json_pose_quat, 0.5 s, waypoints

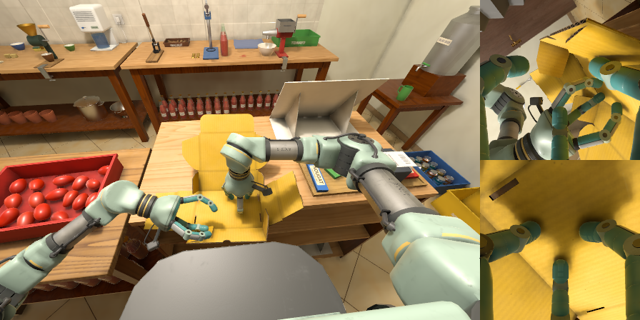R 422 -37 867, 0 0 -100, -45 89 -1, 43, tips 0 -30 147, 25 15 146, -26 15 146. L 323 63 925, -21 -90 -38, 8 37 -93, 65, tips 0 39 146, 36 -21 146, -36 -21 147. Base. Camera 100 -6 1415, 68 -7 -73, -9 -100 0
{"right": {"position": [0.422, -0.037, 0.867], "rotation": [0.001, -0.231, 0.973, -0.003], "gripper": 0.043, "thumb": [0.000, -0.030, 0.147], "index": [0.025, 0.015, 0.146], "middle": [-0.026, 0.015, 0.146]}, "left": {"position": [0.323, 0.063, 0.925], "rotation": [0.066, -0.091, -0.824, 0.555], "gripper": 0.065, "thumb": [0.000, 0.039, 0.146], "index": [0.036, -0.021, 0.146], "middle": [-0.036, -0.021, 0.147]}, "base": [0.000, 0.000, 0.000]}

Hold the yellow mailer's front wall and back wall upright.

{"right": {"position": [0.423, -0.038, 0.851], "rotation": [0.003, -0.229, 0.973, -0.002], "gripper": 0.056, "thumb": [0.000, -0.034, 0.148], "index": [0.030, 0.021, 0.150], "middle": [-0.031, 0.018, 0.148]}, "left": {"position": [0.362, 0.125, 0.945], "rotation": [0.085, 0.006, -0.828, 0.554], "gripper": 0.067, "thumb": [0.000, 0.041, 0.147], "middle": [-0.036, -0.021, 0.146]}}
